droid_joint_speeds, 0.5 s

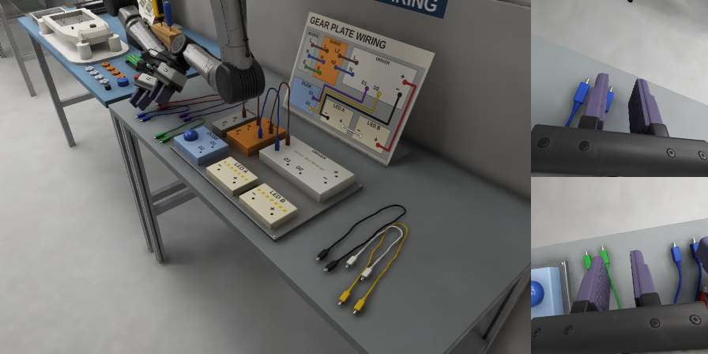R joints -4 24 -84 115 42 -95 87, -72 -32 112, -69 0 -72, 0 100 0, 26. L joints 0 35 -87 102 68 -69 74, -93 102 47, -84 -22 -49, -26 97 0, 26. Torso joints 606. Base. Camera -530 -1159 714, 48 62 -62, 78 -62 -1

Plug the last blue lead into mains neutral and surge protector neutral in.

[0.00, 0.01, 0.00, 0.00, 0.00, 0.00, 0.00, 0.73, -0.01, -0.10, 0.01, -0.19, 0.08, 0.02, -0.12, 0.73, 0.000, 0.000, 0.000, 0.000]
